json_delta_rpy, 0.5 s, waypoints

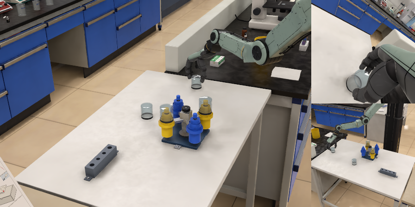R 796 -163 885, 0 0 -100, 100 0 0, 54, tips 20 20 149, 31 93 150, 8 92 150, -13 49 80. Base. Camera -545 1249 1755, 68 -58 -46, -66 -75 -3

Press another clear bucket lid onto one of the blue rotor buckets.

{"arm": {"position": {"x": 0.1, "y": -0.2, "z": -7.3}, "rotation": {"roll": -0.1, "pitch": -0.2, "yaw": 0.0}, "grip": 0.26, "thumb": {"thumb_x": 1.4, "thumb_y": 18.5, "thumb_z": -3.0}, "index": {"index_x": -0.6, "index_y": -12.3, "index_z": -1.5}, "middle": {"middle_x": 0.0, "middle_y": -11.6, "middle_z": -2.5}, "ring": {"ring_x": 0.0, "ring_y": 0.0, "ring_z": -3.5}}}
